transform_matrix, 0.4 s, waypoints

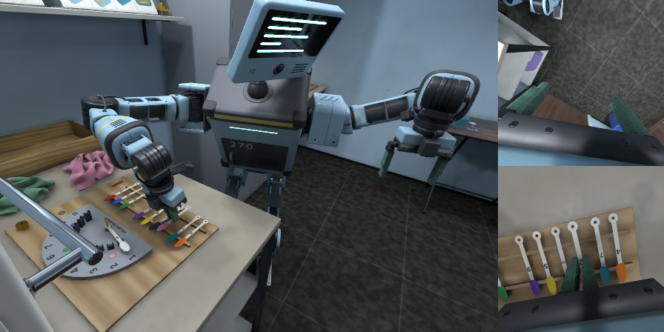R 494 -172 45, -19 8 -98, 38 92 0, 7. L 392 436 231, 0 0 -100, 0 100 0, 110. Base. Camera 1006 107 548, -86 -12 -50, -17 98 7
right matrix: -0.904 0.381 -0.194 0.494 0.373 0.924 0.081 -0.172 0.210 0.002 -0.978 0.045; gripper: 0.007
left matrix: -1.000 0.000 0.000 0.392 0.000 1.000 0.000 0.436 0.000 0.000 -1.000 0.231; gripper: 0.110
base: 0.000 0.000 0.000

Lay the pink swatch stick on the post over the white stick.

right matrix: -0.978 0.020 -0.210 0.532 0.019 1.000 0.007 -0.213 0.210 0.003 -0.978 0.084; gripper: 0.000
left matrix: -1.000 -0.001 -0.001 0.391 -0.001 1.000 0.000 0.436 0.001 0.000 -1.000 0.231
